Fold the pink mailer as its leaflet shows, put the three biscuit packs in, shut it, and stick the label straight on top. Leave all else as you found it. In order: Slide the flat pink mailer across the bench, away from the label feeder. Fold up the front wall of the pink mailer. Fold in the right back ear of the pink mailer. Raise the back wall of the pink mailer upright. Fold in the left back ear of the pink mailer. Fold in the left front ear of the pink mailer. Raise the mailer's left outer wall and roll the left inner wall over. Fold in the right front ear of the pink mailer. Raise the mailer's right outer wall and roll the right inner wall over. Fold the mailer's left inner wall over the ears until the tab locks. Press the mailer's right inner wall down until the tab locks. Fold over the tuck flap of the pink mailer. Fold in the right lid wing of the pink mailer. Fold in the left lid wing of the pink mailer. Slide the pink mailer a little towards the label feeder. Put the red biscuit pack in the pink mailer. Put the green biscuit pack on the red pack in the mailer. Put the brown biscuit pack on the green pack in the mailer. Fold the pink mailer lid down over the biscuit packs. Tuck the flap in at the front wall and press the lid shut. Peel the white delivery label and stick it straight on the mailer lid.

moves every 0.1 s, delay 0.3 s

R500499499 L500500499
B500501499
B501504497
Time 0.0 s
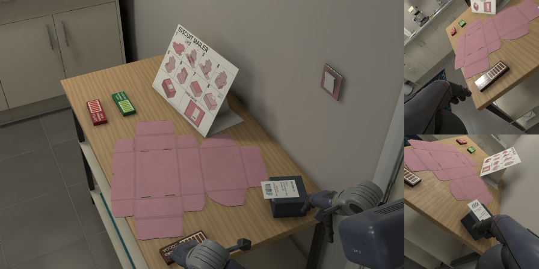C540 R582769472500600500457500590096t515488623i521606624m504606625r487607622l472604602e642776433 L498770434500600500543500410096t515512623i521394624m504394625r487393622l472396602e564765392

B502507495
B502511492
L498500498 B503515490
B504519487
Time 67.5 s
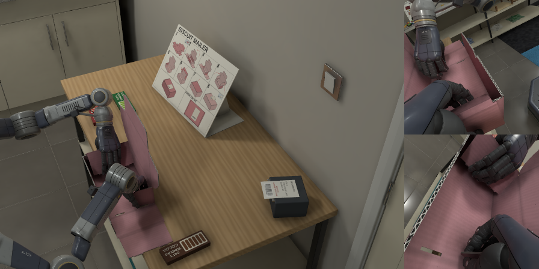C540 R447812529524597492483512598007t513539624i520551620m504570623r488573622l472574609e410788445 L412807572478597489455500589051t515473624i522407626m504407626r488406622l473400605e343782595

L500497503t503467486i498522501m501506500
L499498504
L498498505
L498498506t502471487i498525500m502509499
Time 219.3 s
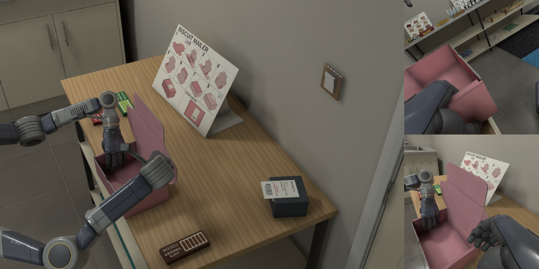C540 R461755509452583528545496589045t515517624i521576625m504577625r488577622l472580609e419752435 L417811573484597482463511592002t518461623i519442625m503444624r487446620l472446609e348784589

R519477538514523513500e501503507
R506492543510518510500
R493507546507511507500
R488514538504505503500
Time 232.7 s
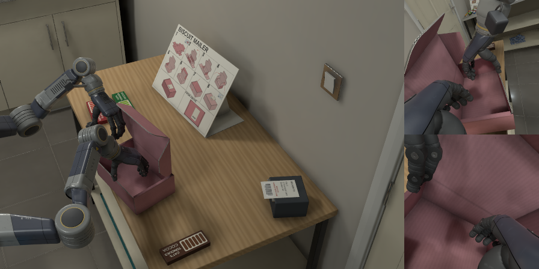C540 R440794546492600497586508550076t512498623i521590625m504589626r488590621l473590609e420752455 L416778584490595470414507551080t515501624i521406626m504406626r487406622l473407608e343779597

Rt510529505e501492496 Lr499499500
Rt502506500 L505506489
Rt499498500
R494494497502500497500t498495500
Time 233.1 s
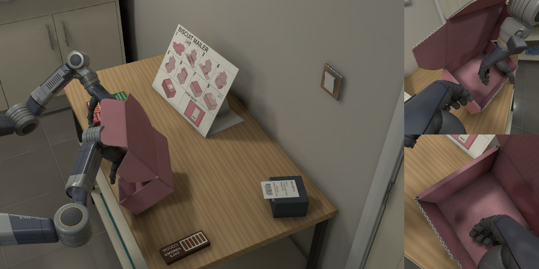C540 R439795547487599493585515550074t515502624i521591625m504591626r488591621l472592608e419755458 L416777586490592463410507544080t515501625i521406626m504406626r488406622l473407608e341778598

hold
R501501500
hold
R499501499t500505500i500494500m500495500r500494500l501491502 L499498502499499500500t500496500i500504500m500504500r500505500l499501501
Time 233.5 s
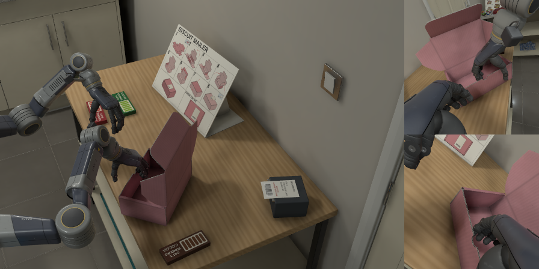C540 R439796546490599495586511550074t515503624i521592625m504592626r488592621l472594608e420753457 L416776586490593465411507545080t515501625i521406626m504406626r487405622l473407608e342778598

R498504499501501498500 L497494507496495501500
R498506499502502497500t500505500i500494500m500495500r500494500l500493501 L497491514494492503500t500496500i500504500m500504500
R498507499502502497500t500504500i500499500m500495500r500495500l500496500 L497489520492490504500t500494500
R499507499502502497500t500504500m500495500r500495500l500496500 L496488523491488505500t500499500
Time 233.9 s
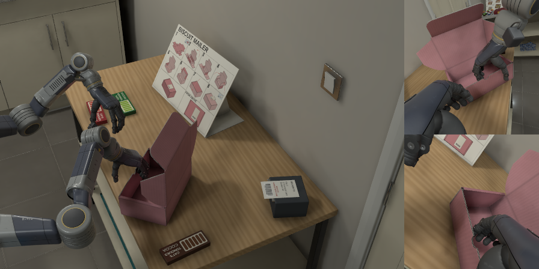C540 R440797546490599496586510550069t515505624i521589625m504589626r488589621l473588609e420753456 L416776587490592463410507543076t515499625i521408626m504408626r487408622l472408608e342778598

R500507499501502496500t500504500m500495500r500495500l500496500 L496487523491488505500t500493500i500503500m500502499
R498506498501502497500t500504500m500495500r500495500l500496500 L496487522491488505500t500502500i501500500m500500499
R495504497t500504500m500495500r500495500l500496500 L496487522490488504500
R495501496501500499500t500504500m500495500r500495500l500496500 L496489519492489504500i500498500
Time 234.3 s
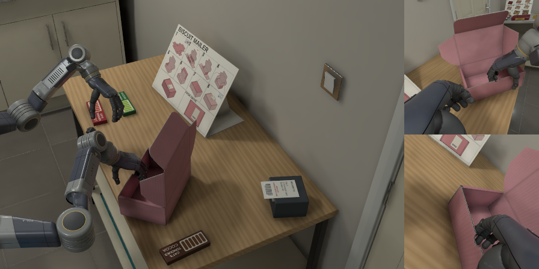C540 R440800546495600499588505548060t515510624i521586625m504583626r488582621l473581609e420755455 L415771595491586450404506527069t515494625i521411626m504410626r487410622l472408608e341775600

R494500497500500499500t500504500m500495500r500496500l500496500 L497491514494492503500
R494501497500501499500t500504500m500494500r500496500l500496500 L498495508497496502500
R494501496t500504500m500494500r500496500l500496500 L499498502499498501500
R494501496t500504500m500494500r500496500l500496500 L499499499
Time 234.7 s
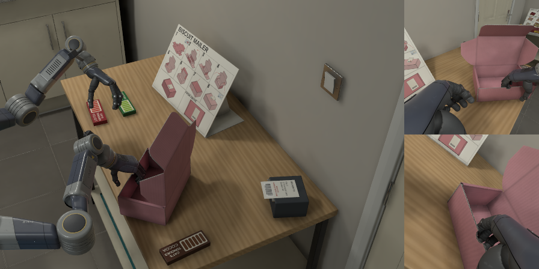C540 R438801546498600500588502547052t515515624i521587625m504577626r488576621l473576609e420756454 L414765604495578438400502510070t515496625i521411626m504410625r487410622l472408608e339771603

R494501496500500499500t500504500m500494500r500496500l500496500
R494501496t500504500m500499500r500496500l500495500
R494500496501500499500t500504500r500496500l500495500
R494500496t500504500r500496500l500495500e500498499
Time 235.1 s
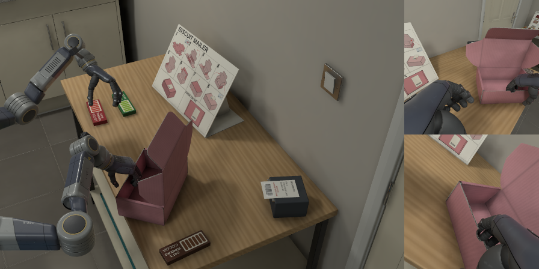C540 R436802544499600500589501546044t515519624i521587625m504570626r488570621l473571609e420757453 L414765606496577436400501507070t515496625i521411626m504410625r487410622l472408608e339770604

R494501496t500504500r499496500l500494500
R494501497500501499500t499505500r499496500l500494500
R494501497t499505500r500496500l500494500
R493501497t500505500r500496500l500494500
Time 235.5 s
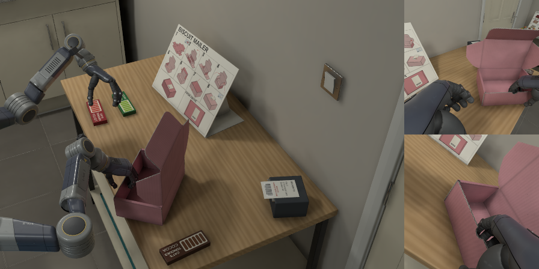C540 R434802543500600501589500545039t516524625i521587625m504570626r488565621l472564609e420757452 L413765606496577436400501507070t515496625i521411626m504410625r487410622l472408608e339770604

R494501496t500504500r500496500l500494500
R494500496501500499500t500504500r500496500
R494500496501501499500t500504500r500496500
R495501497t500504500r500496500
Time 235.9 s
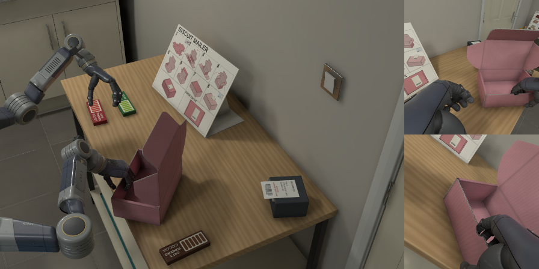C540 R431803542501600501589499545033t515530625i521587625m504570626r487560621l472556610e420757452 L413765606496577436400501507070t515496625i521411626m504410625r487410622l472408608e339770604

Rt500504500r500496500
Rt500505500r500495500
Rt500505500
Rt500505500r501500500
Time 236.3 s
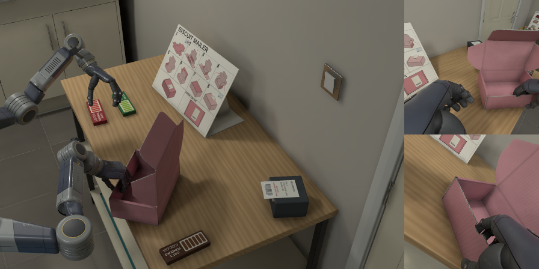C540 R429804541502600501590498544028t515535625i521587625m504570626r487555621l472553610e420757451 L413765606496577436400501507070t515496625i521411626m504410625r487410622l472408608e339770604

Rt500505500r500502500
Rt500505498i500495500m500496499r500518500l500519500
Rt501512495i500490500m500494498
Rt502518491i500487499m500492497l501514499
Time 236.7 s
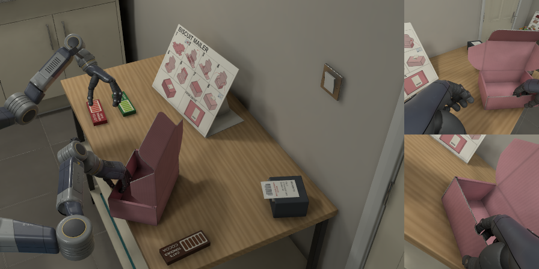C540 R429804541502600501590498544022t515541625i521587625m504570626r488553622l472553610e420757451 L413765606496577436400501507070t515496625i521411626m504410625r487410622l472408608e339770604

R499498498t499496502i500495500m500501500r500495500l501493499 L499499498
R498498497t499488504i500500501m500503501r500498500l500498500
Rt499497501i500497500m500500501
Rt501511495i500492499m500496499r500502500l500503500
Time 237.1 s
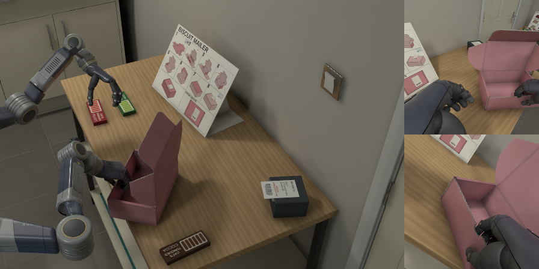C540 R429804541502600501590498544002t516553620i521577625m504564624r487569622l472571610e420757451 L413765606496577436400501507070t515496625i521411626m504410625r487410622l472408608e339770604

Rt502519491i500488498m500494498
Rt502514494
Rt501511495i500490498m500497499r500499500l500499500
Rt501513493i500487497m500496499
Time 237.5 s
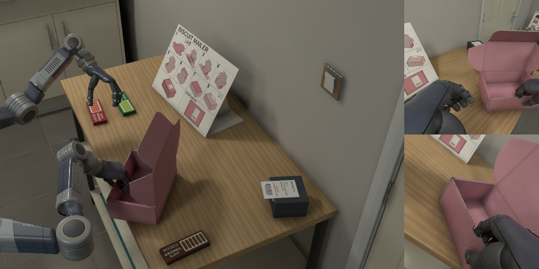C540 R429803540502600501590498544002t516551621i521573625m504563624r487567622l472569609e420757450 L413765606496577436400501507070t515496625i521411626m504410625r487410622l472408608e339770604

Rt500514493m500495499
Rr500499500l500499500
hold
Rt500514492i500487497m501495498
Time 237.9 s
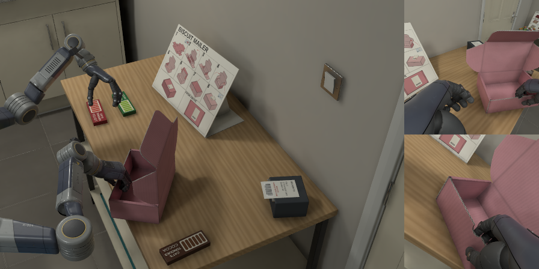C540 R429803540502600501590498544000t517554620i521572625m504561624r487566622l472568609e420757450 L413765606496577436400501507070t515496625i521411626m504410625r487410622l472408608e339770604

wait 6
R499499499500496500500
R499499498500492500500
R499500497500489500500t499514493
R498500497500487500500e500498486
R498499498500486500500
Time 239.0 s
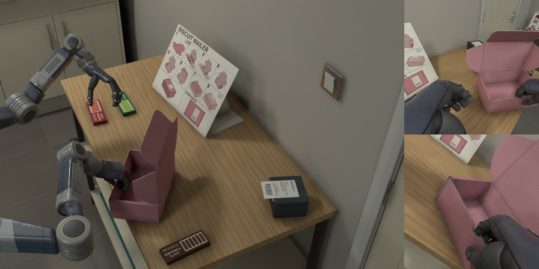C540 R429803540502600501589498546000t517554620i521572625m504561624r487565622l472567609e420757450 L413765606496577436400501507070t515496625i521411626m504410625r487410622l472408608e339770604

R498499498500486500500
R498500497500486500500
R499500497500485500500
R498499497500485500500t498514492m500493497r500499500l500499500
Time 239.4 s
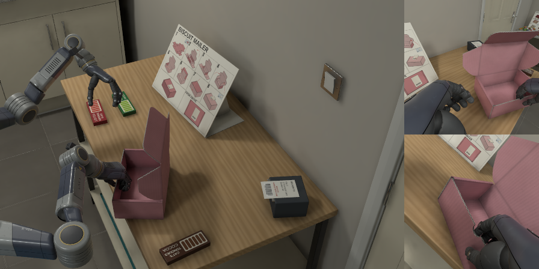C540 R429803540502600501579498561000t517553621i521572625m504560624r487565622l472567609e420757444 L413765606496577436400501507070t515496625i521411626m504410625r487410622l472408608e339770604

R498499497500486500500
R498500497500486500500
R499500497500487500500e498501492
R499499498500489500500
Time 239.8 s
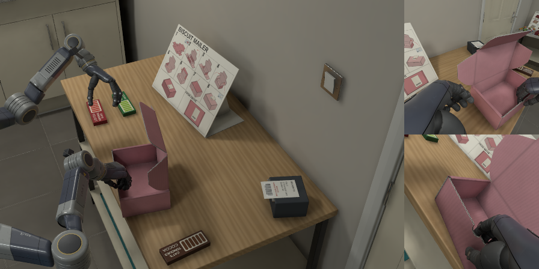C540 R428803539502600501563498577000t517554621i521571625m504561624r487565622l472567609e419759439 L413765606496577436400501507070t515496625i521411626m504410625r487410622l472408608e339770604

R499500498500493500500
R499500499500496500500
hold
hold
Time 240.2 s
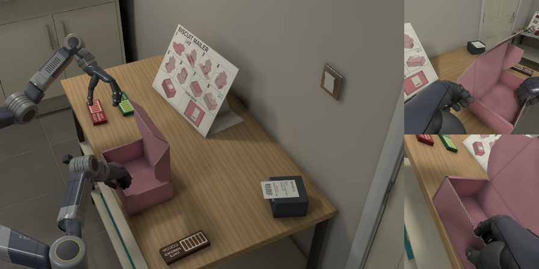C540 R428803538502600502547498588000t517553621i521571624m504561624r487564622l472566609e418759435 L413764605496577436400501507070t515496625i521411626m504410625r487410622l472408608e339770603

Rt498510495i500492499m500495498
Rt499504498i500497499m500498499
Rt500499500i500501500m500501500r500501500l500501500
R499500499t500498500i500502500m500502500r500503500l500503500
Rt500497500i500503500m500503500r500504500l500504500
Rt499496500i500504500m500504500r500505500l500505500
Rt498474503i500512501m500512501r500511500l500511500
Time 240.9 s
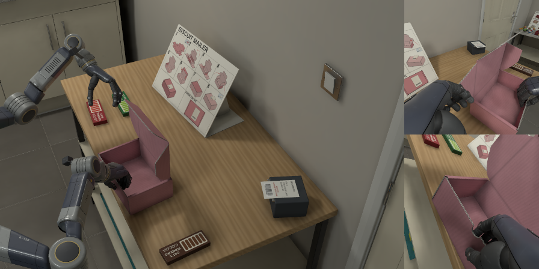C540 R428803538502600502544498590000t517552621i521572625m504562624r487564622l472566609e418760435 L413765606496577436400501507070t515496625i521411626m504410625r487410622l472408608e339770603

Rt498465503i500520501m500517501r500513500l500517500
Rt499463502i500523500m500522501r500517501l500520498
Rt500476500i500513499m500515500r500513500l500511498
Ri500502499m500507500
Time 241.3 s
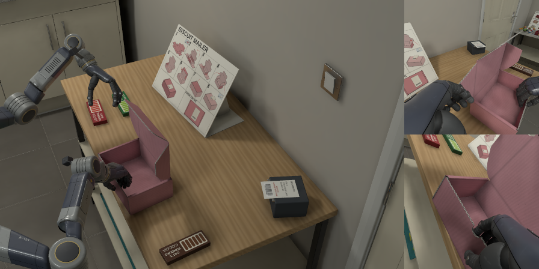C540 R428803538502600502544498590008t516548621i521576625m504566624r487570622l472572609e418760435 L413765606496577436400501507070t515496625i521411626m504410625r487410622l472408608e339770603

Ri500496500
Rt500498500i500495500
Ri500494500
Ri500494500
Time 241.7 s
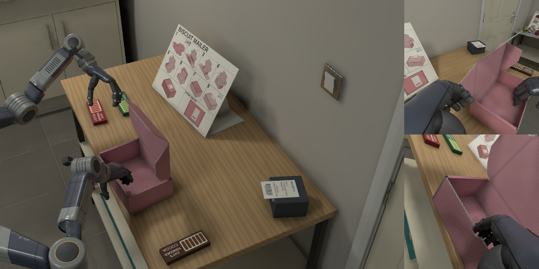C540 R428803538502600502544498590073t515506624i521599625m504589625r487589622l472592608e418760435 L413765606496577436400501507070t515496625i521411626m504410625r487410622l472408608e339770603

Ri500496500
R499497499
R499489499
R499479499
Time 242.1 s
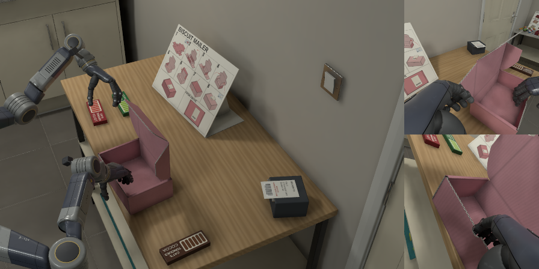C540 R428803538502600501544498590070t515504624i521591625m504589625r487590622l472592608e418760435 L413765606496577436400501507070t515496625i521411626m504410625r487410622l472408608e339770603

R499470500500502500500
R502466502499505500500e503478509 L500499500499499499500
R513472510498515502500e504477522 L505498504496493499500
R523483518498525504500e503478534 L510498509492485498500
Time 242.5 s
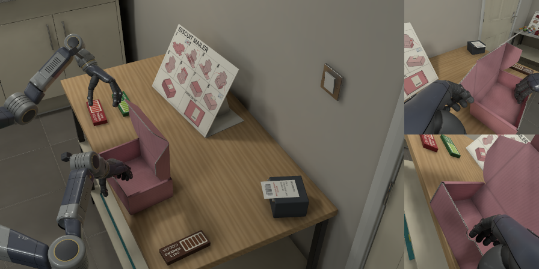C540 R428797538502600501545498589070t515504624i521590625m504589625r487590622l472592608e418758435 L413765606496577436400501507070t515496625i521411626m504410625r487410622l472408608e339770603

R528493522497530504500 L515498514488478497500
R528500522497530503500 L519499517484473496500
R520513515498521501500 L520501515483471495500
R510530506499511500500 L517509511485473496500m500500501
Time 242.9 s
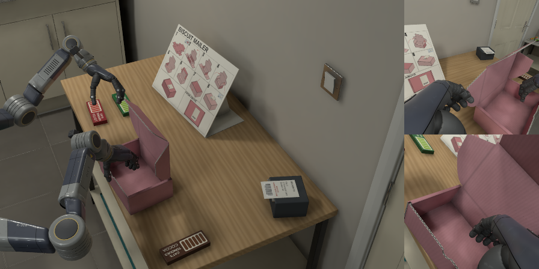C540 R435787543498600499567502574070t515504624i521590625m504589625r487590622l472592608e420748444 L417764608509571430400503491070t515496625i521411626m504410625r487410622l472408608e338772603

R504538501500505500500e500517505 L510518502490482498500e497520492
R502537499e500517501 L503527493495491499500e490528485
R500530499 L499530487
R500522499 L501528483
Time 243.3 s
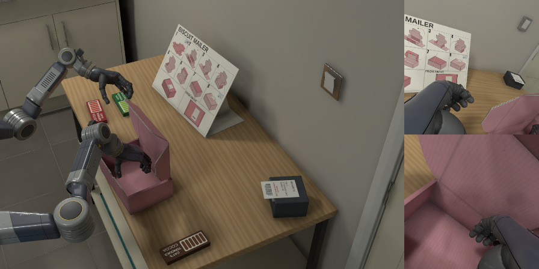C540 R442796549495600496585507553070t515504624i521590625m504589625r487590622l472592608e419748457 L427766615542552426412502452071t515496625i521411626m504410625r487410622l472408608e335785600

R500515500 L507518477
R500514499 L511511473500500500500
R499513499 L511504477
R499512499 L508500484
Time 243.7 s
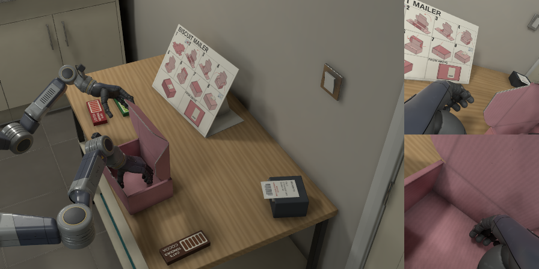C540 R443808550495600497585506552070t515504624i521590625m504589625r487590622l472592608e419754458 L428778609546550426415501447071t515496625i521411626m504410626r487410622l472408608e331796593

R498509498 L504499492
hold
Rm501501501
hold
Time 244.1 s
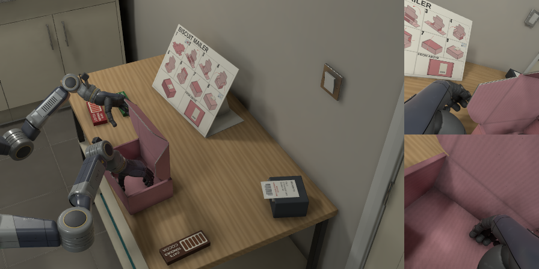C540 R443812550496600498585504552069t515504624i521589625m503588625r487590622l472592608e419757458 L432780600546550427415501447071t515496625i521411626m504410626r487410622l472408608e333800589

Rm501502501
L500500499
R499509499m501503501 L498499497
R499511499 L493499494
R498512498m501504502e500500503 L488499492
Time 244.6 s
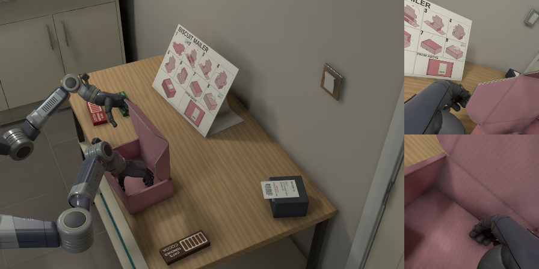C540 R443812550497600498585503552069t515504624i521589625m504588625r487590622l472592608e419758457 L433780600546550427415501447071t515496625i521411626m504410626r487410622l472408608e333800589

Rm501505502e500500503 L485499490
L483500488
Ri500502501m501505502 L483501486i500501500
Rm501506502 L484502484i500502500
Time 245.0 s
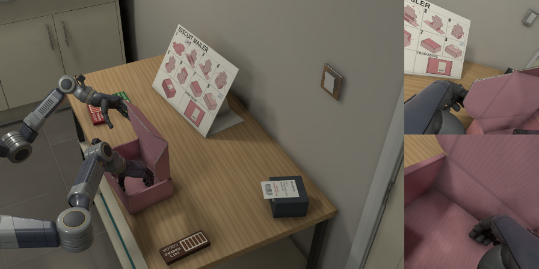C540 R443812550498600499585502552069t515504624i521588625m504587625r487590622l472592608e419757457 L429779597546550427415501447071t515496625i521410626m504410626r487410622l472408608e331802588

Rm501507502 L485503483i500503500m500503499
L488505482i501505500
Rm501507502 L492506480
Ri499503500 L496505479i500506500e492507491
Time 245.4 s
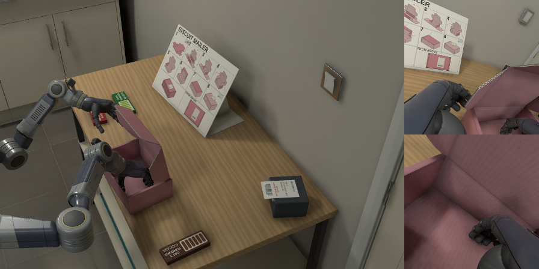C540 R443812550498600499585502552068t515504624i521588626m504587625r487590622l472592608e419757457 L421780591546550427415501447073t515496625i521407625m504409626r487410622l472408608e327808585

Rm501508501 L501503478i500506500m500499500
L506500479
Ri500503499 L511499480i500505501
Ri500503499m501508501 L515497482
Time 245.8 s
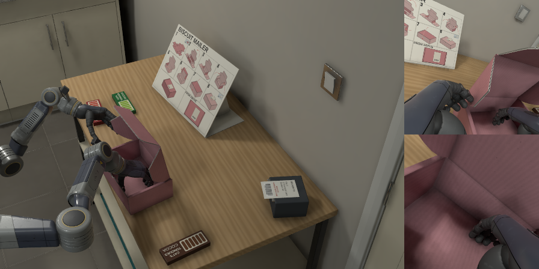C540 R443812550498600499585502552069t515504624i521589626m504588625r487590622l472592608e419757457 L418782583547550427415501447071t515496625i521409625m504411625r487410622l472408608e323812580

L518496486
Rm501508502 L517496490i500501500
L513497494i500499500
L508498497i500498500
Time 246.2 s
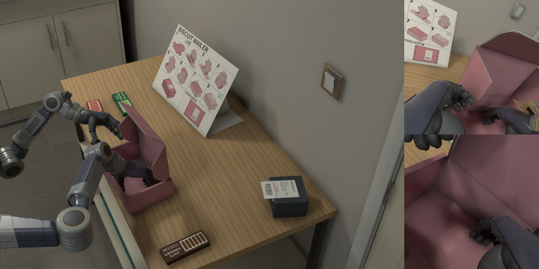C540 R443812550498600499585502552069t515504624i521589625m504589625r487590622l472592608e419757457 L423781575546550427415501447069t515496625i521414626m504411625r487410622l472408608e325812578

Li501497500
Rm501509502 L498499504i501497500
L490498511i501497500
L484496520i501496500
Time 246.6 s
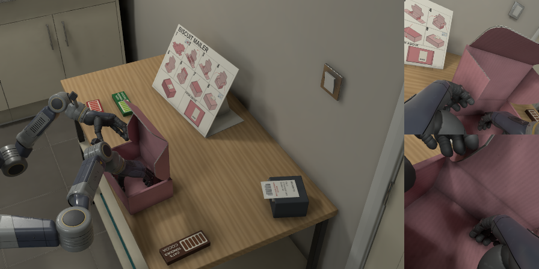C540 R443812550498600499585502552070t515504624i521589625m504589625r487590622l472592608e419757457 L428780572546550427415501447069t515496625i520414626m504411625r487410622l472408608e329810579

L481493527
R499510499m501509503 L480488530502502499500
R499506499 L481483530506505499500
R499505498 L481479526512509499500i499501500
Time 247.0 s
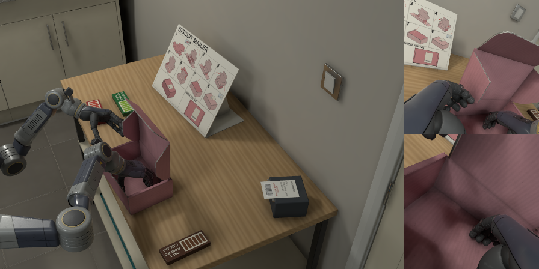C540 R443812550498600499585502552070t515504624i521589625m504589625r487590622l472592608e419757457 L422778578546550427415501447070t515496625i522411626m504411625r487410622l472408608e327810580

Ri500499500m501510502 L479475522517513497500
Ri500498500 L480477516517513497500
Rm500510501 L484483511514510498500
R499506499 L491490506509507499500
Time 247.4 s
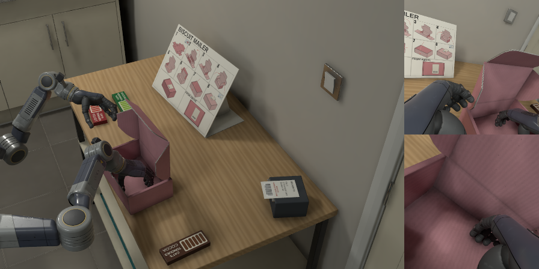C540 R443811550497600498585503552071t515504624i521592625m505589626r487590622l472592608e419756457 L413771591540558429410509457071t515496625i521410626m504410625r487410622l472408608e326805588

L497496503
hold
hold
hold
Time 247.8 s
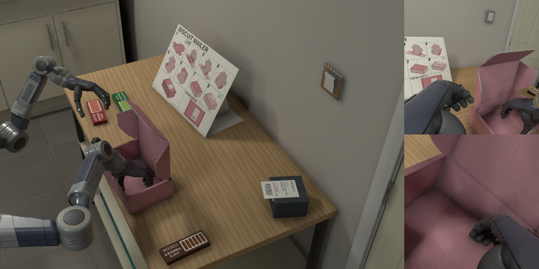C540 R443811550497600498585504552070t515504624i521590625m504589626r487590622l472592608e419756457 L407765596533570436406518472071t515496625i521411626m504410625r487410622l472408608e327797596

hold
Rm500510500
L501501499
Rm500509500
L501500500
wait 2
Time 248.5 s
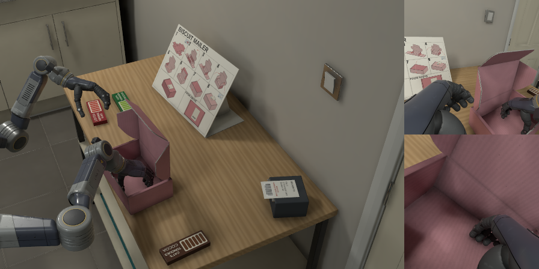C540 R443811550497600498585504552070t515504624i521590625m504590625r487590622l472592608e419756458 L407765596532569436406518472071t515496625i521411626m504410625r487410622l472408608e327796596

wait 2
B502500500
B503500500
B504500500
B505500500
